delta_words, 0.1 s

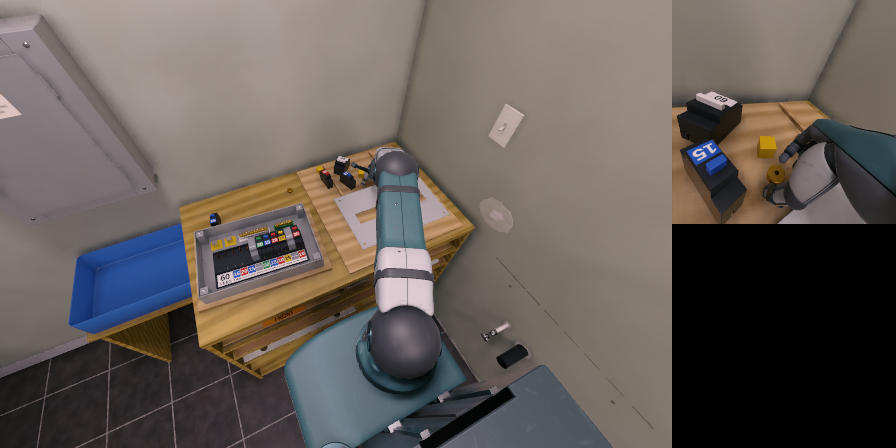R 130 842 855, -31 93 18, 50 0 87, 22, tips 15 21 124, 15 72 126, 6 43 74. Base. Head -24 54. Camera 870, 0 81 59, 100 0 0

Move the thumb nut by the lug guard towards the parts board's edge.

R down 4 tipaway 0 close 1t500500500i500500500m500500501 B500500500 E500500
